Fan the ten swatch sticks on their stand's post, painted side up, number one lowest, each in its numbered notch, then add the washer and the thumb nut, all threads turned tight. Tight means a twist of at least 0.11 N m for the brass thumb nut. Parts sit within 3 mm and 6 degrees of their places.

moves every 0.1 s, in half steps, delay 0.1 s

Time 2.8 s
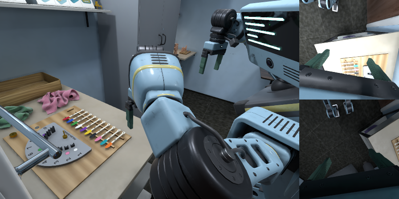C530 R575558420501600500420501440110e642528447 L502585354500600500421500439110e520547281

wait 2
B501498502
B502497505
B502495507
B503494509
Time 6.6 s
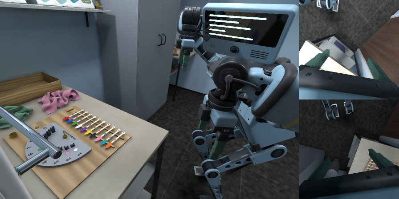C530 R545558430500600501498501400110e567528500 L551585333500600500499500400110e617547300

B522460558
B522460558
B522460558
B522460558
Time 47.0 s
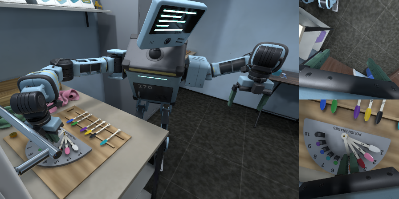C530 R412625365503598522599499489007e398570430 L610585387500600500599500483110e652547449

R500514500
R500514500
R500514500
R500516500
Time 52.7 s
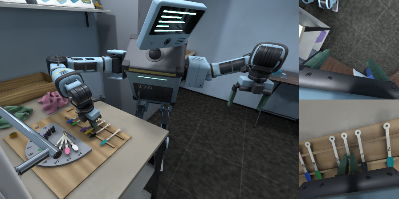C530 R441634400511598518584500446007e383572447 L610585387500600500599500483110e651547449

R480446481499496498500
R462448461499494498500e505476496 Le501500502
R439464440502492499500
R422480422501490502500
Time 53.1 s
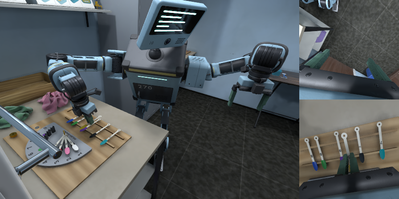C530 R437623395512598518585499448007e384568447 L610585387500600500599500483110e651547449

R411494413501488502500
R408502412500488500500
R416508418500488500500e537504456
R430514430499490502500e541502453
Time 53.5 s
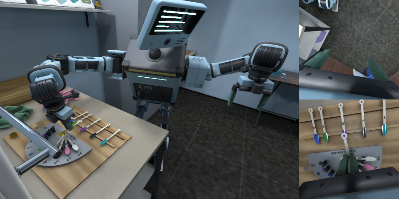C530 R419620377511597520589499455007e389568440 L610585387500600500599500483110e651547449

R453512453
R475508476499496502500
R489504491
hold
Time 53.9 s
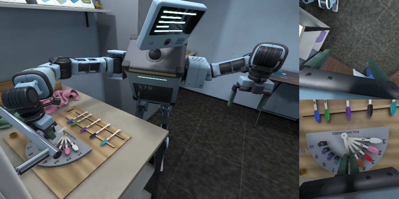C530 R408622367509598520592500460007e395569433 L610585387500600500599500483110e651547449

hold
hold
R500502500
R499504498
R499506498
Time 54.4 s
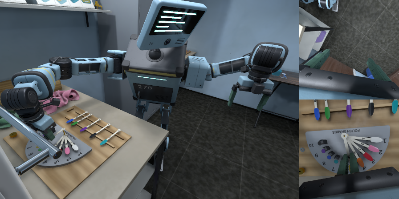C530 R408623366509598520592500460007e396569433 L610585387500600500599500483110e651547449

R502508499
R500508500
R500508500
R500510500
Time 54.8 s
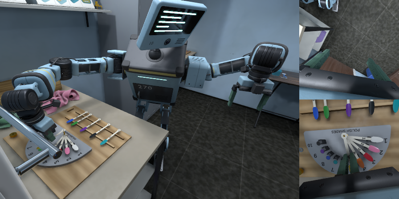C530 R408624366509598520592500460007e396570432 L610585387500600500599500483110e651547449

R500512500
R500512500
R500512500
R500512500
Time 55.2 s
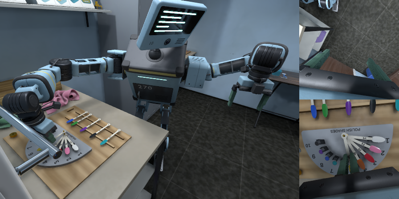C530 R408627366509598520592500460007e396571432 L610585387500600500599500483110e651547449

R500512500
R500512500
R500512500
hold
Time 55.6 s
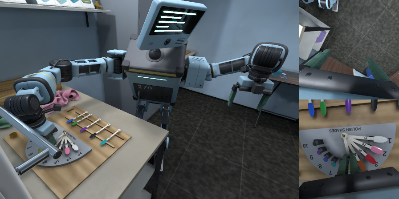C530 R408629366509598520592500460007e395572432 L610585387500600500599500483110e651547449

hold
R500502500500500500510
R500502500500500500506
hold
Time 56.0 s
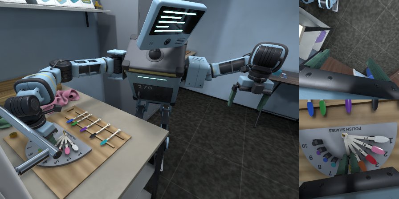C530 R407630366508598520592500460015e395573432 L610585387500600500599500483110e651547449

R505496496
R505490496
R506474498
R504462505
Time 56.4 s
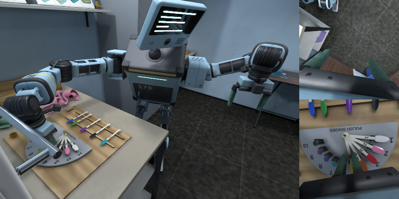C530 R408629366509598520592500460017e395572432 L610585387500600500599500483110e651547449

R505464526500502500500
R510474549500504500509e461480546
R516488579500506500500
R521496602500510500500
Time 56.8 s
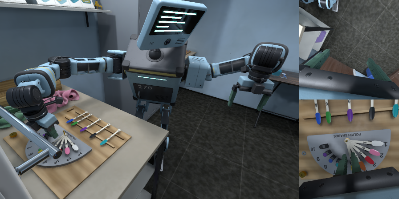C530 R409622371509598519591500459015e391569437 L610585387500600500599500483110e651547449

R523500618502512499500
R526502621502510499500e446504594 Le500502500
R525512618502510499500e455508592
R525524609501510498500e464516587
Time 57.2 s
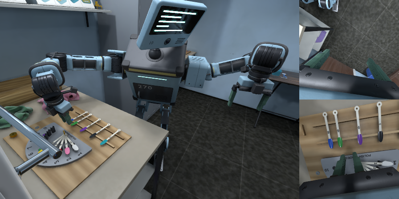C530 R414622395509598518588501452022e378569457 L610585387500600500599500483110e651547449

R517532582501508498500
R510538551
R505530524502502499500
R502518508
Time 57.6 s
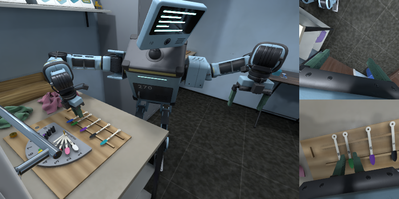C530 R418628413511598518585500448022e373573471 L610585387500600500599500483110e651547449

hold
R500502500
hold
hold
R500504500
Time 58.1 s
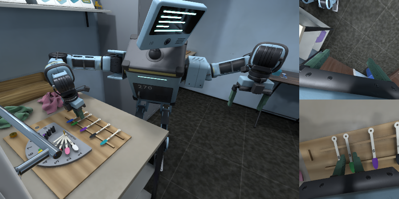C530 R418630414511598518585500447022e373573471 L610585387500600500599500483110e651547449

R501508498500502500500
R501516498
R500522500498502501495
R500518500
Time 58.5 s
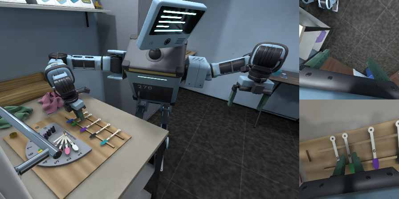C530 R418633414511598518584500446022e373574471 L610585387500600500599500483110e651547449

R500510500
hold
R500502500
R500502500500500500483
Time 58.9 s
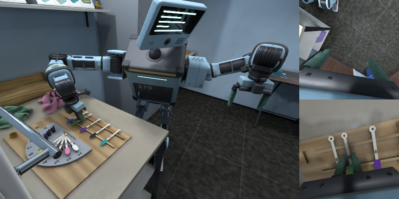C530 R418635414511598517584500446017e372575471 L610585387500600500599500483110e651547449

hold
R500500500
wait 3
R500496500
R500490500
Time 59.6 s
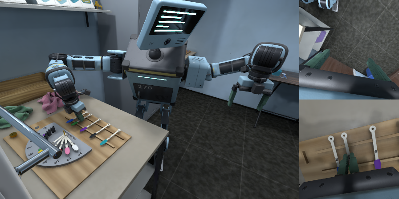C530 R418635414511598517584500446007e372575471 L610585387500600500599500483110e651547449

R500476500
R499462498
R496452487
R492450471502502499500e509476479 Le500500500
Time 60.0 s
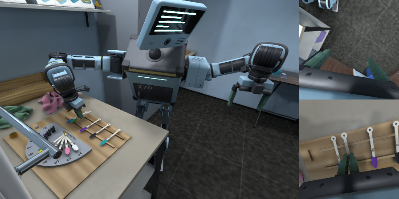C530 R418629414511598517584500446007e372574471 L610585387500600500599500483110e651547449

R484458444502506499500
R476470422500508500500
R469486405500510500500
R466496395501510502500
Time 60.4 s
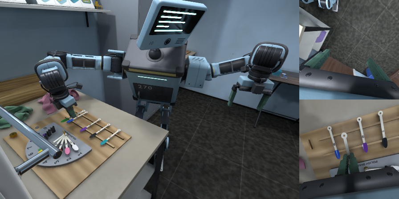C530 R414621400513598517582500442007e375570464 L610585387500600500599500483110e651547449

R468502393501510502500e540492422
R469504397498510501500e547492422
R472508408498508501500
R475512426499508502500
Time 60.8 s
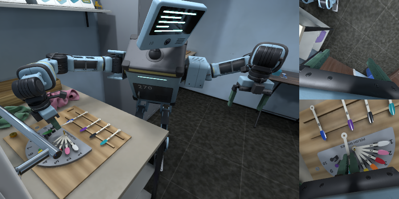C530 R407621378514597517577500436007e384568447 L610585387500600500599500483110e651547449

R484510452
R491508476498502501500
hold
hold
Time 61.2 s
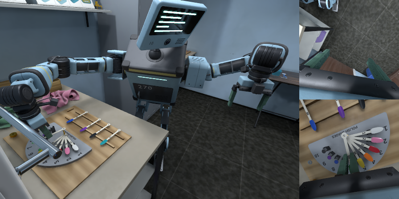C530 R404623369514598516575500434007e391569437 L610585387500600500599500483110e651547449

hold
R499502498
hold
R499504498
R499506498
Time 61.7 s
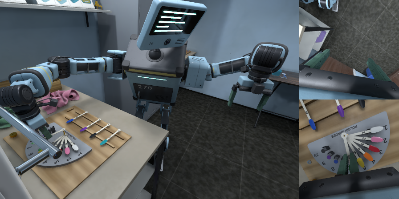C530 R404623368514598516575500434007e391570437 L610585387500600500599500483110e651547449

R500508500
R500508500
R500510500
R500510500
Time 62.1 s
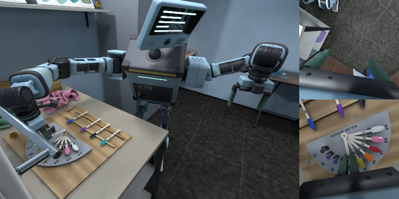C530 R404624368514598516575500434007e391570437 L610585387500600500599500483110e651547449

R500510500
R500510500
R500512500
R500512500
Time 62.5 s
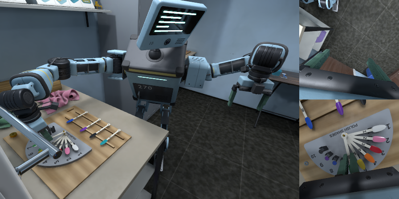C530 R404627368514598516575500434007e391572437 L610585387500600500599500483110e651547449

R500512500
R500510500
R500506500
hold
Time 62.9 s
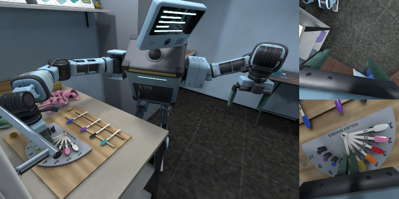C530 R404629368514598516575500434007e391573437 L610585387500600500599500483110e651547449

hold
R500502500500500500510
R500502500500500500506
hold
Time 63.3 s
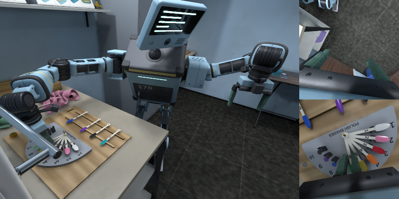C530 R403629369514598516575500434016e391573437 L610585387500600500599500483110e651547449

hold
R504498499
R502492499
R504482499
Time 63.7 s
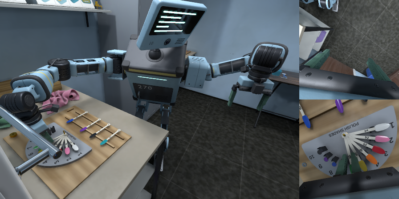C530 R404629369514598516575500434013e391573437 L610585387500600500599500483110e651547449

R504468499
R515466502e502476501
R534472509500498500500
R563484517500494500509
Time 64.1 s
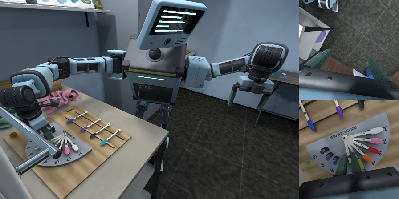C530 R406623369514598516575500434013e391570437 L610585387500600500599500483110e651547449

R593494526500492500500
R613498531500492500500
R619500533500492500500e510490491 Le500502500
R621500532500490500500e518490482
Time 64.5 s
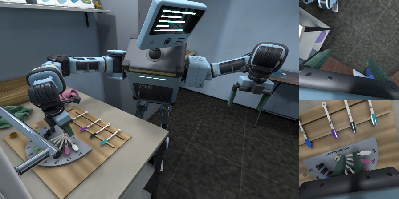C530 R427622375513598517579500438022e391568438 L610585387500600500599500483110e651547449

R622500534500490500500e526492474
R617508533502492499500e532496468
R613518531501492498500e534500467
R590530524499492498500
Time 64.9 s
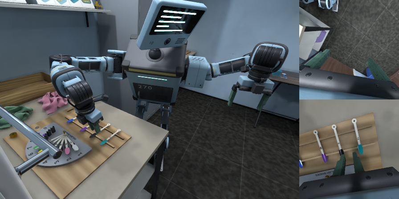C530 R453623382511598518583501444022e396566433 L610585387500600500599500483110e651547449

R561536516
R531532508500498500500
R511520503
R502510501
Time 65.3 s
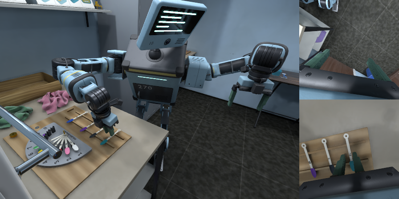C530 R464629385511598518585500447022e401569428 L610585387500600500599500483110e651547449

hold
hold
hold
R499504498
R499510498
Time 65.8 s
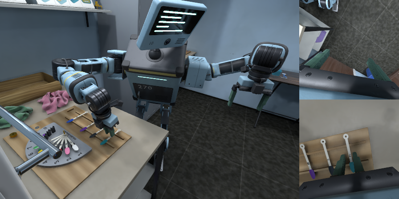C530 R464630385511598518585500447022e401569428 L610585387500600500599500483110e651547449

R499518498
R499522498500502500495
R499518498
R500512500
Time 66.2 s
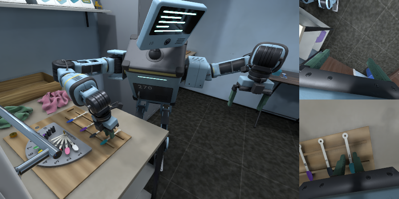C530 R464634385511598518584500446022e401571427 L610585387500600500599500483110e651547449

hold
hold
hold
R499500498500500500483
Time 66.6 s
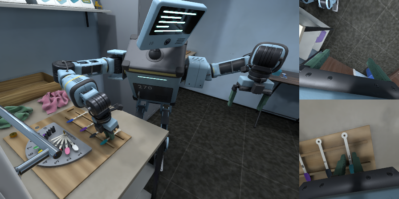C530 R464635385511598518584500446017e401572427 L610585387500600500599500483110e651547449

hold
R500500500
hold
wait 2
R500496500
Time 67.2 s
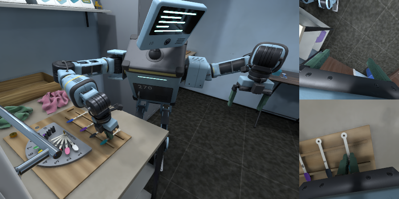C530 R464635385511598518584500446007e401572427 L610585387500600500599500483110e651547449

R500488500
R500472500
R498460499e499476504
R484450496500504500500e493472510
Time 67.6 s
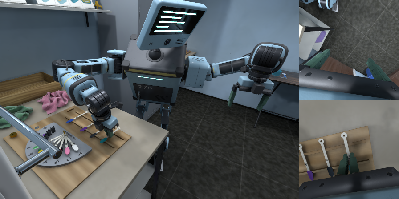C530 R464631385511598518584500446007e401571427 L610585387500600500599500483110e651547449

R465448493500508500500e481478520
R437460489502514499500e469484530
R410474482502518499500
R394488478500522500500
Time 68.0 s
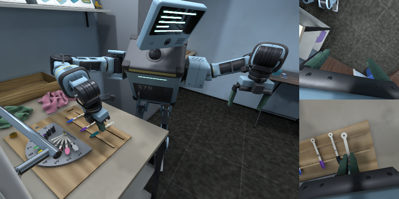C530 R454621382513598517580500439007e398566431 L610585387500600500599500483110e651547449

R388496478500524500500
R384500479500524500500e466504535
R384502479500524500500e473502530
R386502478501524502500e482504524
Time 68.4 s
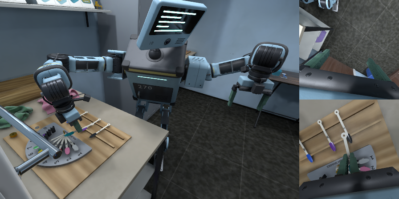C530 R429620378516598515568500426007e390567440 L610585387500600500599500483110e651547449

R388504478501524502500e486506518
R401508480501520502500
R419510486500518500500
R447510490498512501500
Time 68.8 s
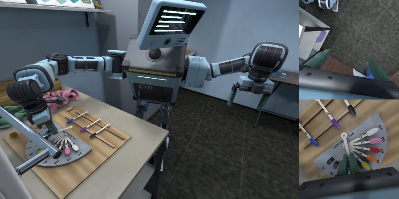C530 R407622373518598513554501416007e386568443 L610585387500600500599500483110e651547449

R474506495
hold
R499500498501500502500
hold
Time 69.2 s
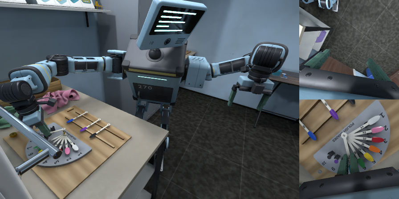C530 R401623372518598511551500414007e386569444 L610585387500600500599500483110e651547449

hold
R498502501500502500500
hold
R499504498500502500500
